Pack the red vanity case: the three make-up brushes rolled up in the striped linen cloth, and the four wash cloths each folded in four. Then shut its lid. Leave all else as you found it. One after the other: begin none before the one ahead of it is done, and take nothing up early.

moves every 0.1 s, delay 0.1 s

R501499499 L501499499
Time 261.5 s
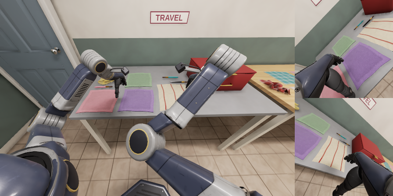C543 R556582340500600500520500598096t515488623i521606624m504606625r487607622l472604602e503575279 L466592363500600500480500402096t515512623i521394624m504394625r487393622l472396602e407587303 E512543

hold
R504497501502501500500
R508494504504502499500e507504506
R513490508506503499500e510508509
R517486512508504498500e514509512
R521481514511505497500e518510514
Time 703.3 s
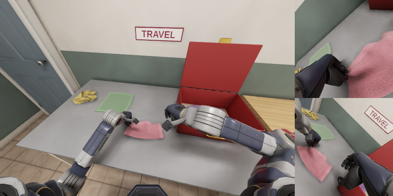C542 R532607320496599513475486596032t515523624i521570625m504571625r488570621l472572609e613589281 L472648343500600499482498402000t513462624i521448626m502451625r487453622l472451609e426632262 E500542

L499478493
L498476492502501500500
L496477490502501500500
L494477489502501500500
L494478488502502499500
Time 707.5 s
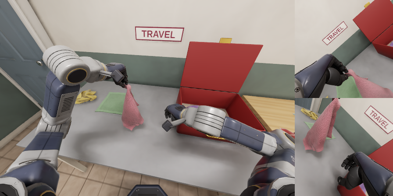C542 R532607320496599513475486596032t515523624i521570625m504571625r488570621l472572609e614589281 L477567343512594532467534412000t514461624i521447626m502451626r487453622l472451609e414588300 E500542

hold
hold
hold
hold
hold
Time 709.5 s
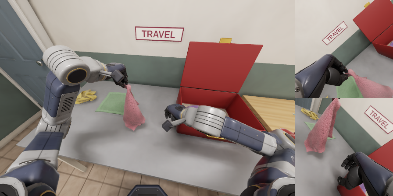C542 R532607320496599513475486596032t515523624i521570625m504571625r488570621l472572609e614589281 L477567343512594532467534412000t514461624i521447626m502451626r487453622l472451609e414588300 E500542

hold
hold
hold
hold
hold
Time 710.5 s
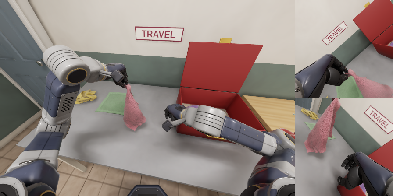C542 R532607320496599513475486596032t515523624i521570625m504571625r488570621l472572609e614589281 L477567343512594532467534412000t514461624i521447626m502451626r487453622l472451609e414588300 E500542

hold
hold
hold
hold
hold
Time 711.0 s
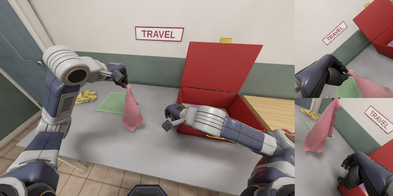C542 R532607320496599513475486596032t515523624i521570625m504571625r488570621l472572609e614589281 L477567343512594532467534412000t514461624i521447626m502451626r487453622l472451609e414588300 E500542

hold
hold
hold
hold
hold
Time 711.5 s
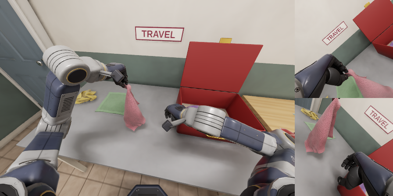C542 R532607320496599513475486596032t515523624i521570625m504571625r488570621l472572609e614589281 L477567343512594532467534412000t514461624i521447626m502451626r487453622l472451609e414588300 E500542

hold
hold
hold
hold
hold
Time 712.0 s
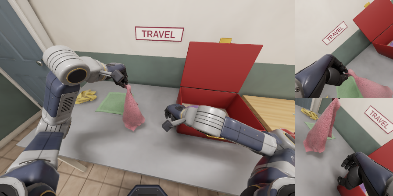C542 R532607320496599513475486596032t515523624i521570625m504571625r488570621l472572609e614589281 L477567343512594532467534412000t514461624i521447626m502451626r487453622l472451609e414588300 E500542

hold
hold
hold
hold
hold
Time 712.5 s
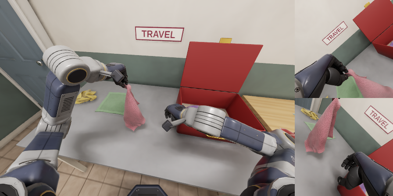C542 R532607320496599513475486596032t515523624i521570625m504571625r488570621l472572609e614589281 L477567343512594532467534412000t514461624i521447626m502451626r487453622l472451609e414588300 E500542

hold
hold
hold
hold
hold
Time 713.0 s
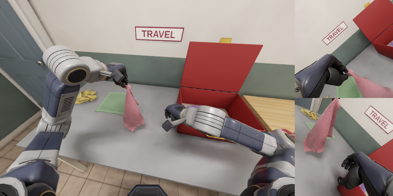C542 R532607320496599513475486596032t515523624i521570625m504571625r488570621l472572609e614589281 L477567343512594532467534412000t514461624i521447626m502451626r487453622l472451609e414588300 E500542

hold
hold
hold
hold
hold
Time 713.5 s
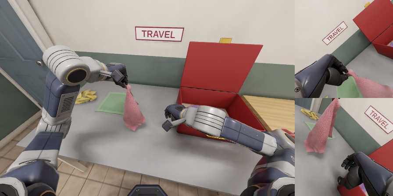C542 R532607320496599513475486596032t515523624i521570625m504571625r488570621l472572609e614589281 L477567343512594532467534412000t514461624i521447626m502451626r487453622l472451609e414588300 E500542

hold
hold
hold
hold
hold
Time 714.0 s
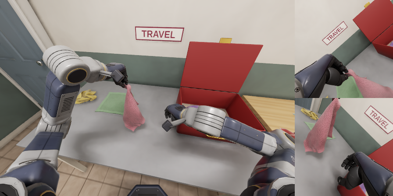C542 R532607320496599513475486596032t515523624i521570625m504571625r488570621l472572609e614589281 L477567343512594532467534412000t514461624i521447626m502451626r487453622l472451609e414588300 E500542

hold
hold
hold
hold
hold
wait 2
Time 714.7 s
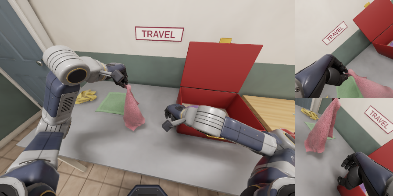C542 R532607320496599513475486596032t515523624i521570625m504571625r488570621l472572609e614589281 L477567343512594532467534412000t514461624i521447626m502451626r487453622l472451609e414588300 E500542

hold
hold
hold
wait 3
R498498504498499503500t500493500i500507500m500507500r500507500l500507500
R497496509497497506500
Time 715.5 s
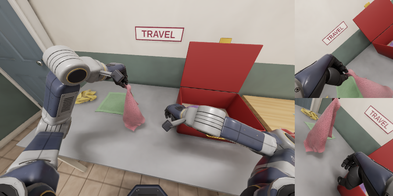C542 R532607320496599513474486596032t515523624i521571625m504571625r488571621l472573609e614590280 L477567343512594532467534412000t514461624i521447626m502451626r487453622l472451609e414588300 E500542

R495494514496496509500l500506500
R493492518494495511500
R491492520494495512500r500501500
R490493519494495513500
R490495519494495513500
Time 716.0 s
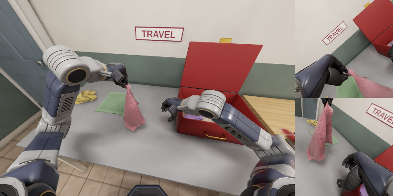C542 R528603329476597502469491595046t515516624i521577625m504578625r488578621l472579609e612595279 L477567343512594532467534412000t514461624i521447626m502451626r487453622l472451609e414588300 E500542

R490496519494495513500e493508503
R489498519494496512500
R488499519494497512500
R487500518494497511500
R486501518494497511500
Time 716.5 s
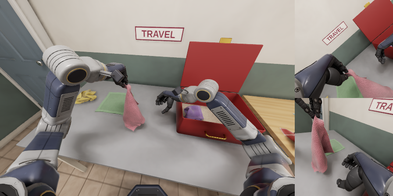C542 R521602340454588487463494593046t515516624i521577625m504578625r487578621l472579609e607600282 L477567343512594532467534412000t514461624i521447626m502451626r487453622l472451609e414588300 E500542

R485501519494498511500
R485501519494498511500
R484501518494498511500
R483501518494498511500
R482500518494499511500
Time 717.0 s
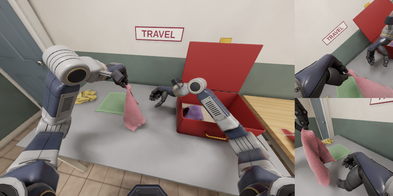C542 R511602351438574474459498591046t515516624i521577625m504578625r487578621l472579609e598603288 L477567343512594532467534412000t514461624i521447626m502451626r487453622l472451609e414588300 E500542

R481501518494499510500e483500513
R480502518494498510500e481500513
R480501517494498511500e479501513
R484501513495499509500
R489501509497499505500
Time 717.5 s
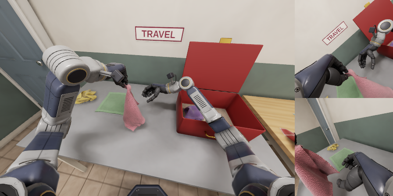C542 R500602361426556463456500590046t515516624i521577625m504578625r487578621l472579609e588604294 L477567343512594532467534412000t514461624i521447626m502451626r487453622l472451609e414588300 E500542

R495500503499500503500
hold
R501499499500500500500
hold
R500500499
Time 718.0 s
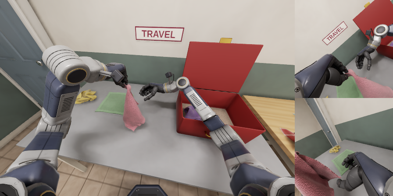C542 R498602362424553462455500589046t515516624i521577625m504578625r487578621l472579609e586604295 L477567343512594532467534412000t514461624i521447626m502451626r487453622l472451609e414588300 E500542

hold
hold
hold
R496502496
R492505494
R488507493
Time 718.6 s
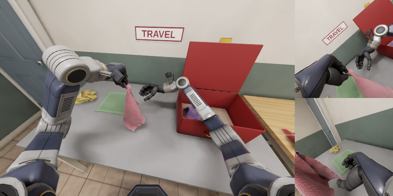C542 R498603362424553462455500589046t515516624i521577625m504578625r487578621l472579609e586605295 L477567343512594532467534412000t514461624i521447626m502451626r487453622l472451609e414588300 E500542

R485509492
R484510490
R484510490
R484510491
R485511491
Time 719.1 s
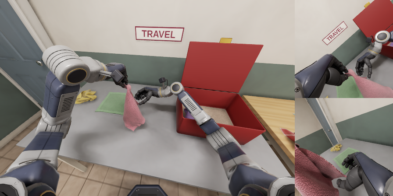C542 R489609357424553462455500589046t515516624i521577625m504578625r487578621l472579609e583609293 L477567343512594532467534412000t514461624i521447626m502451626r487453622l472451609e414588300 E500542

R488508492
R492505495
hold
R500500498
hold
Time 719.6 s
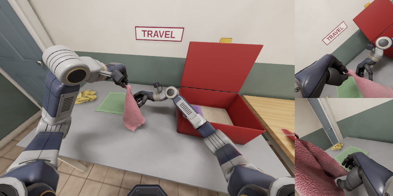C542 R484612355424553462455500589046t515516624i521577625m504578625r487578621l472579609e581611293 L477567343512594532467534412000t514461624i521447626m502451626r487453622l472451609e414588300 E500542

hold
R500499499t500504500i500497500m500496500r500496500l500495500
Rt500505500i500496500m500495500r500495500
Rm500495500l500495500
Rt500504500i500496500m500495500r500495500l500495500
Rt500503500i500496500m500495500r500495500l500495500
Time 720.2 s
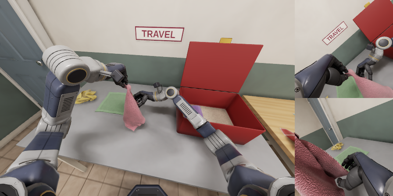C542 R484612355424553462455500589038t515521624i521574625m504573625r488573621l472574609e581611293 L477567343512594532467534412000t514461624i521447626m502451626r487453622l472451609e414588300 E500542

Rt500503500m500495500l500495500
Rt500503500i500497500m500495500r500495500l500495500
Rt500504500i500497500m500495500r500495500l500495500
Ri500497500m500495500l500495500
Rt500504500i500497500m500495500r500495500l500495500
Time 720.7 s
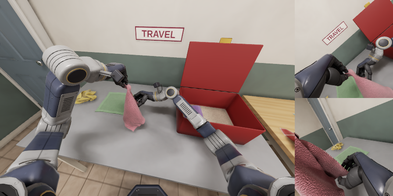C542 R484612355424553462455500589026t515525624i521569625m504565625r488565621l472566609e581611293 L477567343512594532467534412000t514461624i521447626m502451626r487453622l472451609e414588300 E500542

Rt500504500i500497500m500495500r500495500l500495500
Rt500504500i500497500m500495500l500495500
Rt500504500i500497500m500495500r500495500l501495500
Rt500504500i500497500m500495500r500495500l501495500
Rt500504500i500497500m500494499r500495500l500495500
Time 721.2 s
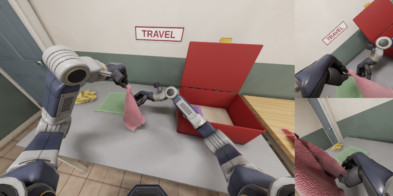C542 R484612355424553462455500589015t515531624i521564625m504557626r488559621l472559609e581611293 L477567343512594532467534412000t514461624i521447626m502451626r487453622l472451609e414588300 E500542

Rt500504500i500497500m500494499r500495500l500495500
Rt500504500i500497500m500495500r500495500
Rt500504500i500496500m500496500r500495500l500495500
Rt500504500m500496500r500495500l500495500
Rt500505500i500496500m500496500r500495500
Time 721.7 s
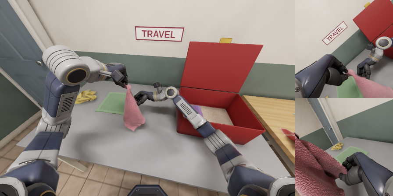C542 R484612355424553462455500589004t515536624i521559625m504550625r487551622l472552609e581611293 L477567343512594532467534412000t514461624i521447626m502451626r487453622l472451609e414588300 E500542

Rt500506500i500496501
Rt500507499i500496500
Rt500509499i500494500
Rt500504499i500493499
Ri500493499
